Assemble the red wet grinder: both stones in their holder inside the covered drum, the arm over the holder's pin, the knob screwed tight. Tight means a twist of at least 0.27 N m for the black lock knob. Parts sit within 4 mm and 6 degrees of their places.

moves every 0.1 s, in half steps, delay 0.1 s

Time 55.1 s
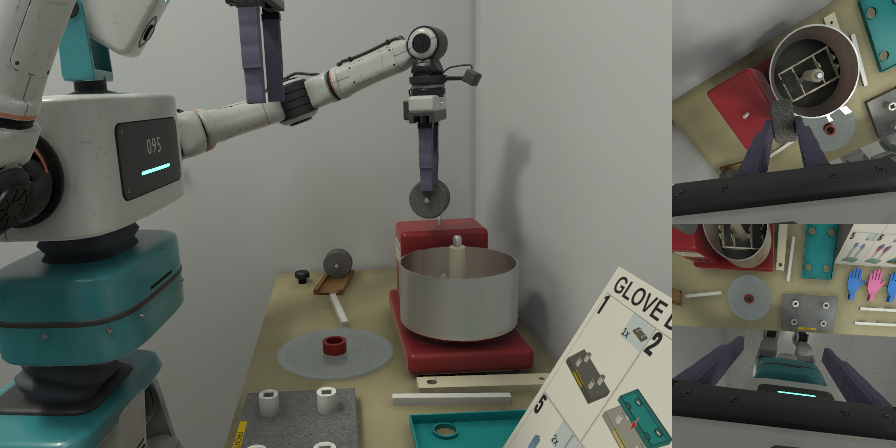C512 R476501463500600500489500401128e443448398 L546547529500600500466500406035e481502561

L523526462500478498500e520508472
L519534467500480500500e514510477
L516540475500480500500
L511542483500480500500
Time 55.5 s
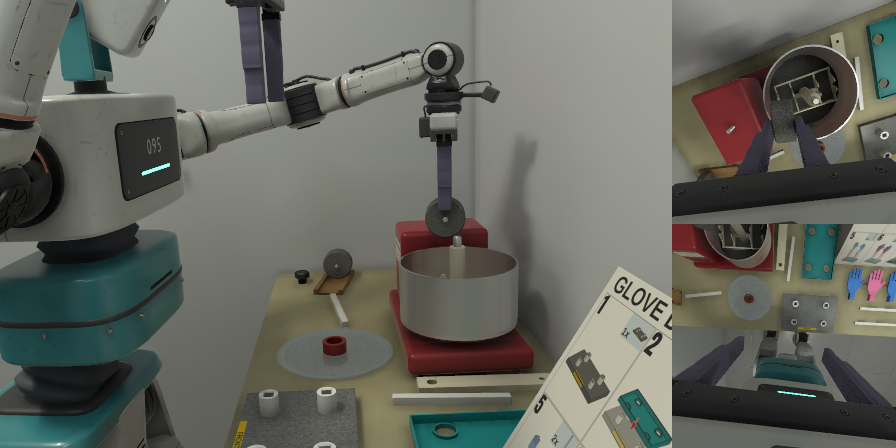C512 R476501463500600500489500401128e443448398 L551555522500600500481500402035e485503555

L507546487500480500500
L503548492500482500500
L500546496500486500500
L500534498500492500500
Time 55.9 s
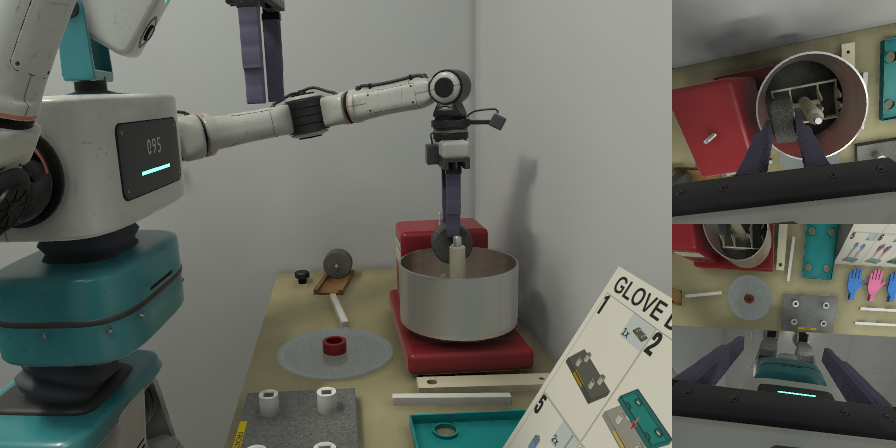C512 R476501463500600500489500401128e443448398 L553569519500600500497500400035e487510554

L498518498
L498502500
hold
hold
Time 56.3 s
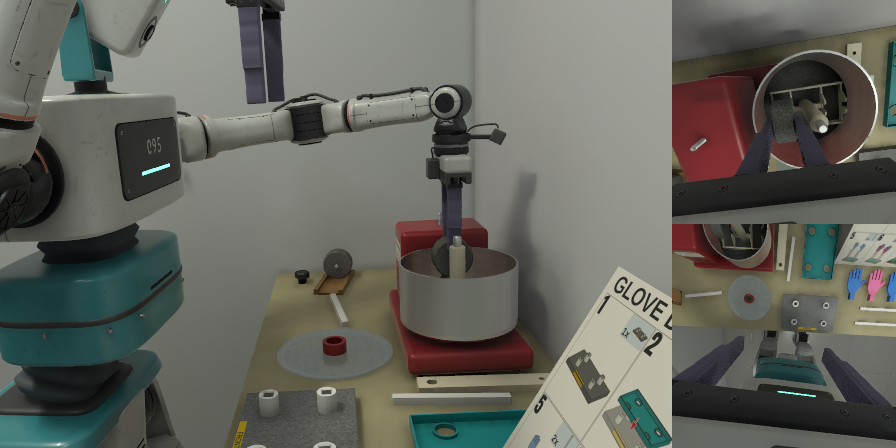C512 R476501463500600500489500401128e443448398 L553572519500600500498500400035e487512554

hold
hold
hold
L496490500
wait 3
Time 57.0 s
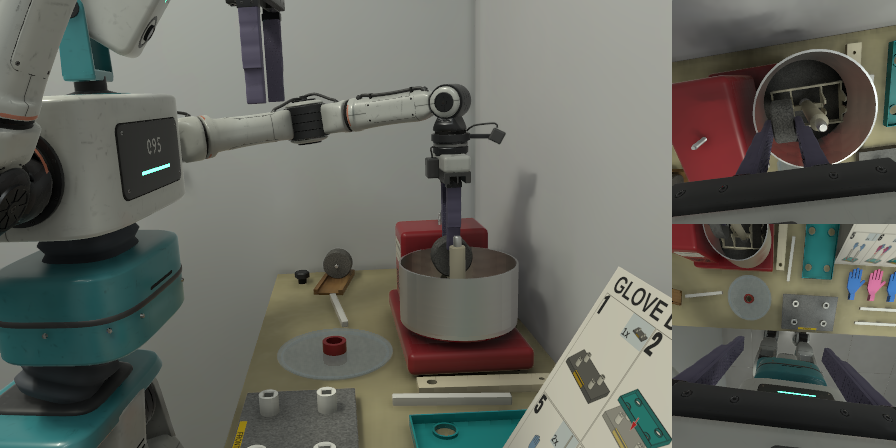C512 R476501463500600500489500401128e443448398 L553572519500600500498500400035e487512554

L500496498
L498502498500498498500
L498510500
L498514502
L498516500
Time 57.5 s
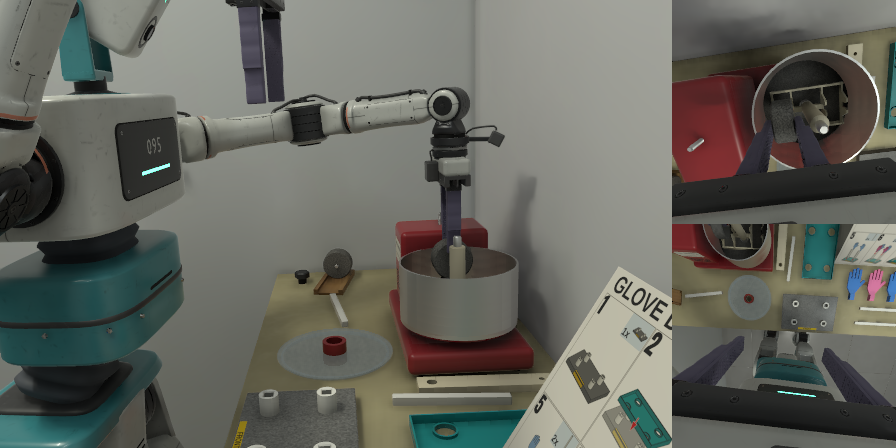C512 R476501463500600500489500401128e443448398 L553574519501600500499500400035e487513555

L498516498e500502500
Re502500500 L498518498e500504500
L500516500e500506500
L500516500500500500500e500508500
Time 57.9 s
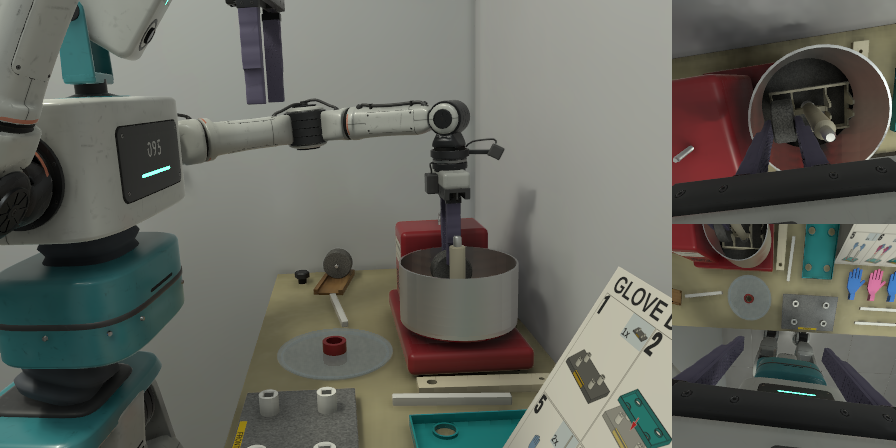C512 R476500463500600500489500401128e443449398 L553580519500600500499500400035e487515555

L498518500e500512500
L500512498e500506500
L498508500e500502500
L498502500
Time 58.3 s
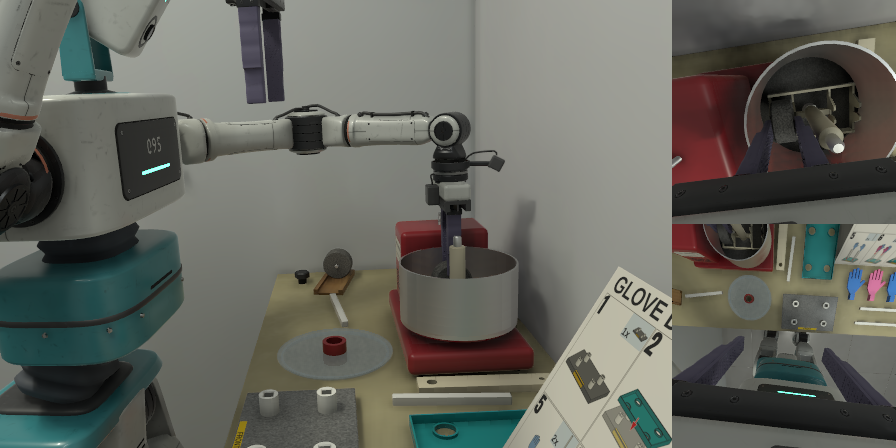C512 R476501463500600500489500401128e443448398 L553586519500600500499500400035e487517555

L498498500
hold
hold
hold
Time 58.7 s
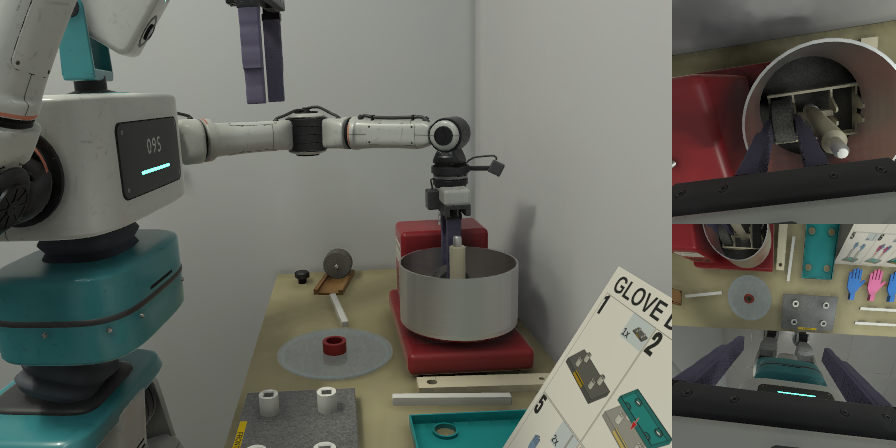C512 R476501463500600500489500401128e443448398 L553587519500600500499500400035e487518555

L498498498500500500510
L498498498500500500506
hold
hold
L500500502
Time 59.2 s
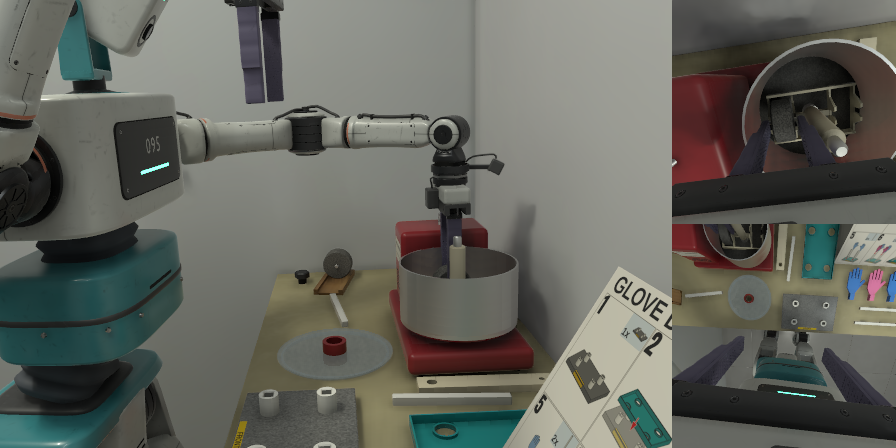C512 R476501463500600500489500401128e443448398 L553586519500600500499500400041e487517555

L500492502
L498476500
L498460500
L500438500
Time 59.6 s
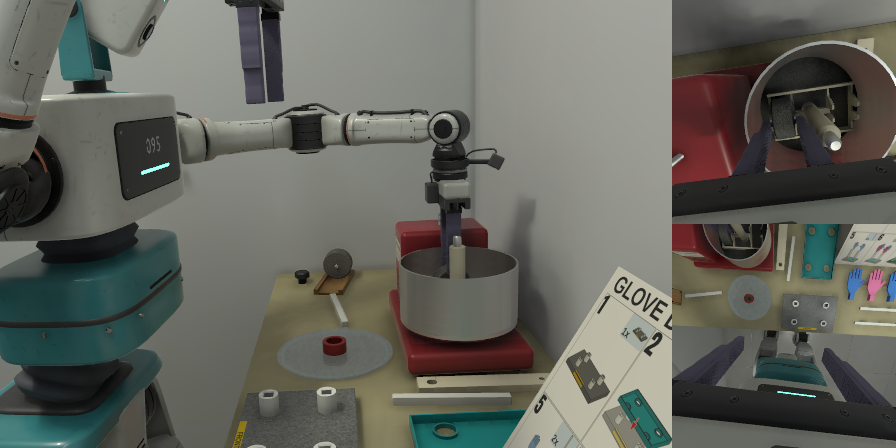C512 R476501463500600500489500401128e443448398 L553582519500600500499500400041e487516555

L500416500
L500412500e501458492
L498426500e499458492
L495444508500500500515e496470500
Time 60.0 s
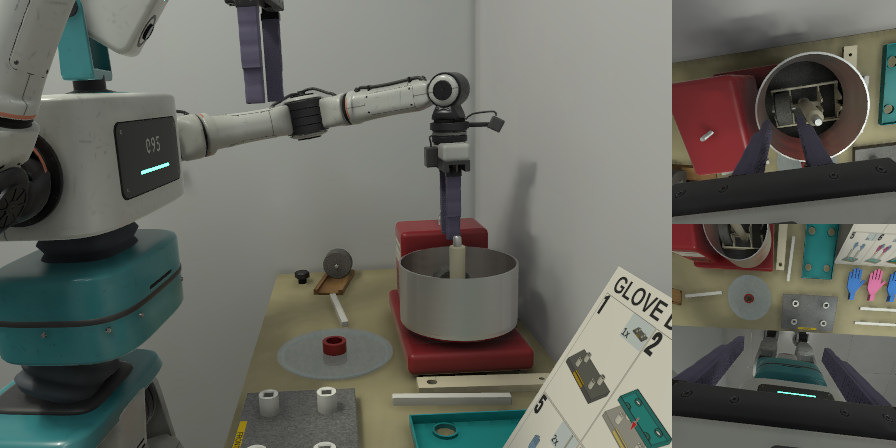C512 R476501463500600500489500401128e443449398 L553563519500600500499500400041e487507554

L490460519500502500500e493484509
L485472533
L478480544500502500500
L471488560
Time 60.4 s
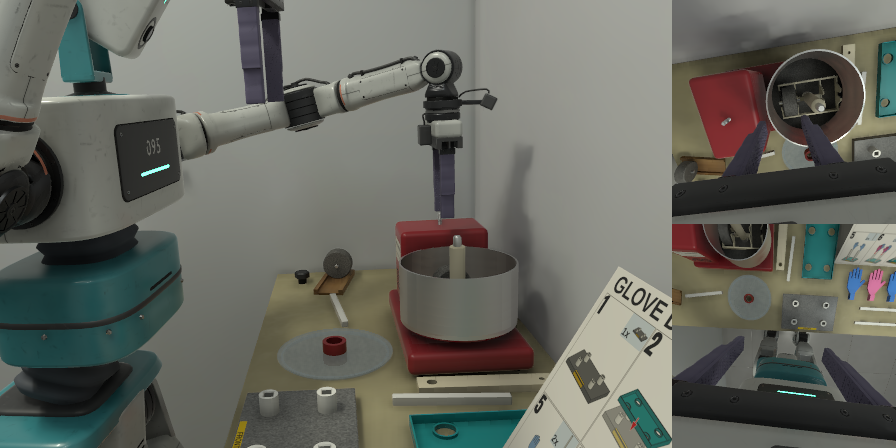C512 R476501463500600500489500401128e443449398 L550556524501600500498500400056e485505556

L462496575500502502500
L457502587500504502500
L454508592500504500500
L452514594500504500500
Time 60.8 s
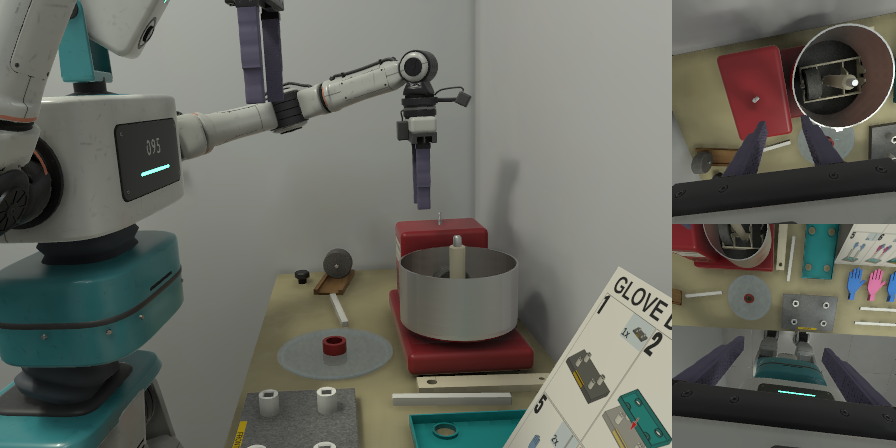C512 R476501463500600500489500401128e443449398 L540556544501600500495500400056e472507572

L452516594e439508553
L452518594502504502500
L452520594
L452524594500504500500
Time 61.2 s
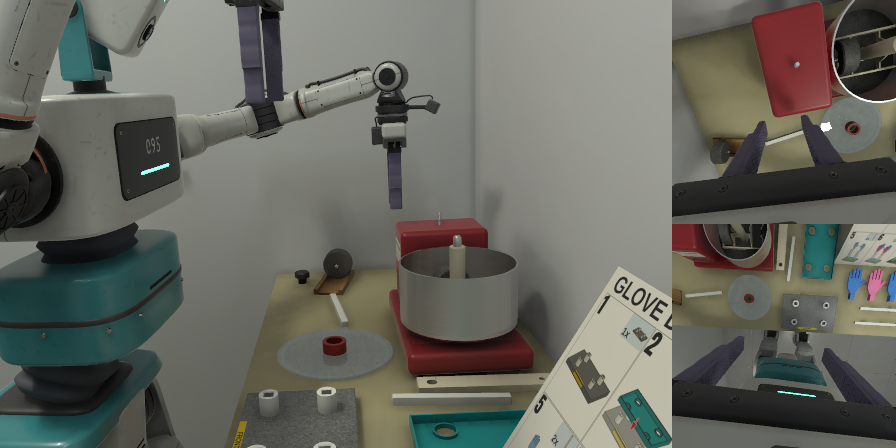C512 R476501463500600500489500401128e443448398 L529560565500600500492500400056e458510583

L454524594500504500500
L454526594500504500500
L454528592500504500500
L452530590502504502500
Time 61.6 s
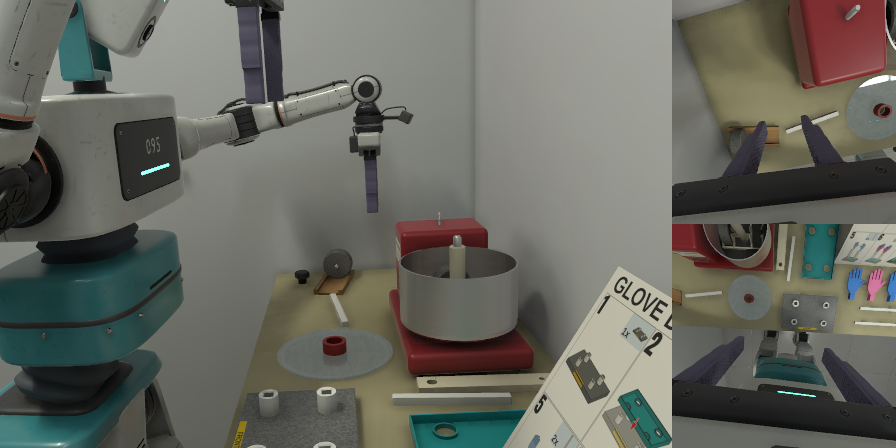C512 R476501463500600500489500401128e443448398 L520565584501600499490500401056e448513589

L454532590
L456536589502502500500
L457540585500504500500
L461540577500504500500
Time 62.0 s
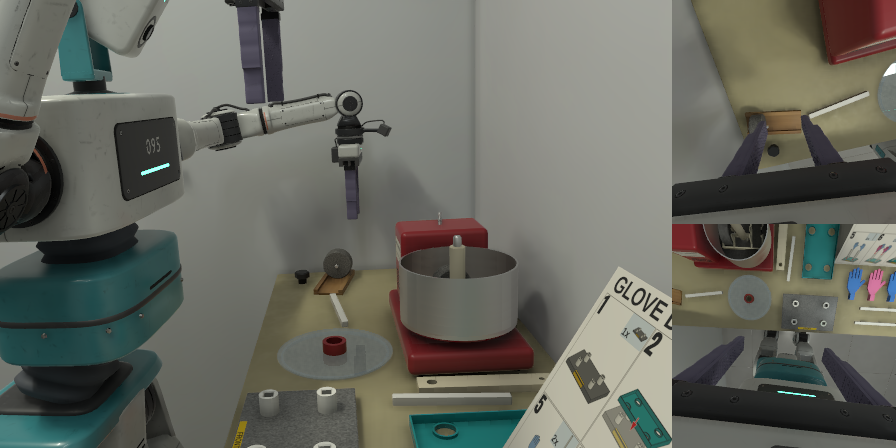C512 R476501463500600500489500401128e443448398 L510573604500600500487500401056e437515592

L466542567
L471544558502502500500
L478544546
L483544535502502500500
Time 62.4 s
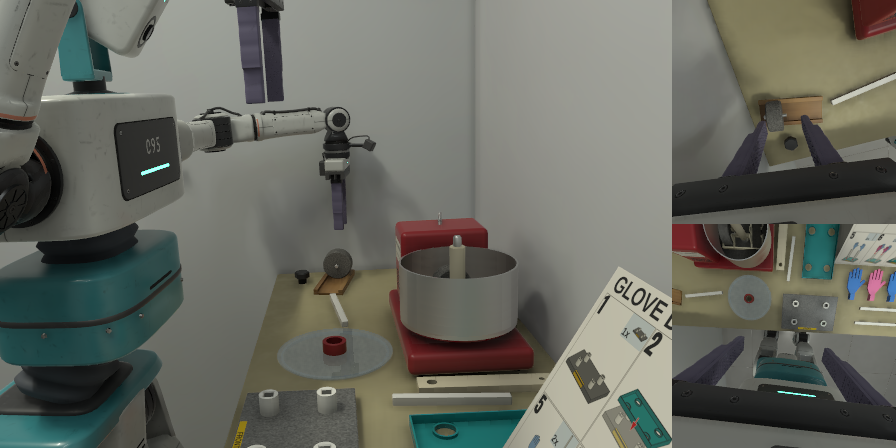C512 R476500463500600500489500401128e443448398 L502583618500600500485500401056e432517593

L488546525500502500500
L492540517500502498500
L497530508
L498516502
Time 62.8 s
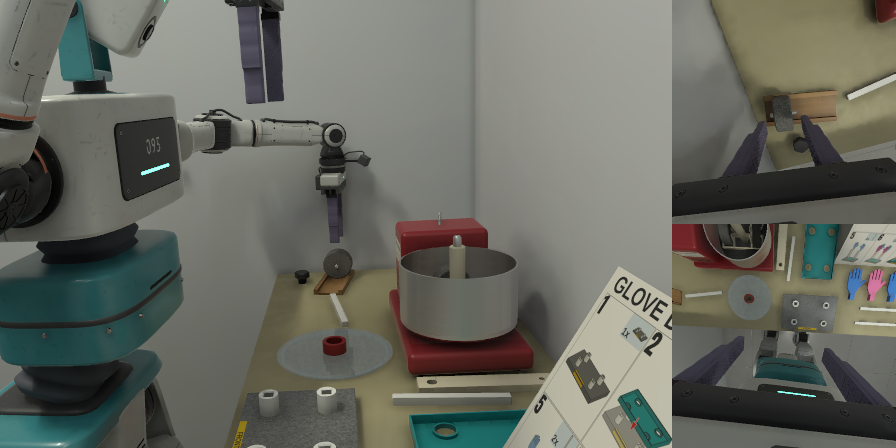C512 R476500463500600500489500401128e443448398 L500593623500600500483500401056e431517593

L500506500
hold
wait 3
L502500500
L502502500
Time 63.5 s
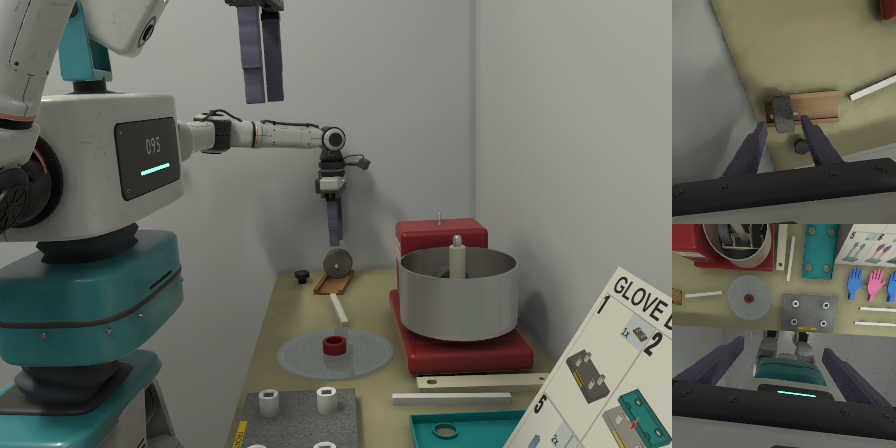C512 R476500463500600500489500401128e443448398 L500594623500600500483500401056e432517593

hold
L500500500
hold
hold
L500508500
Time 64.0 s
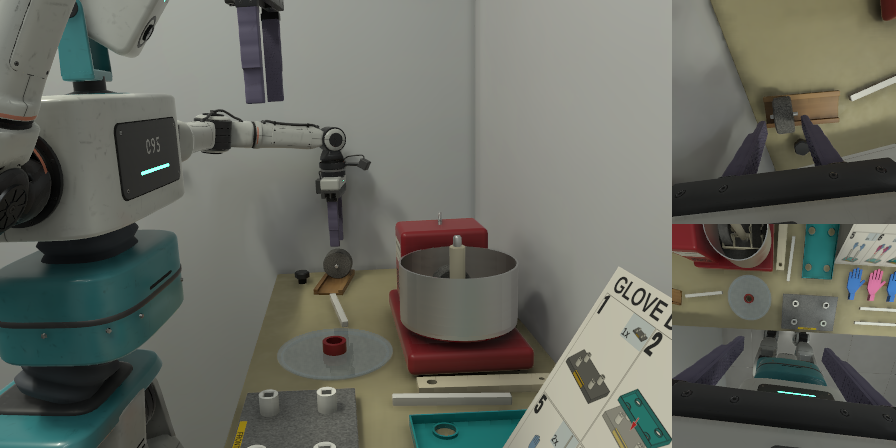C512 R476501463500600500489500401128e443448398 L500594623500600500483500401056e432517593

L500518500
L500528500
L500532500
L500528500
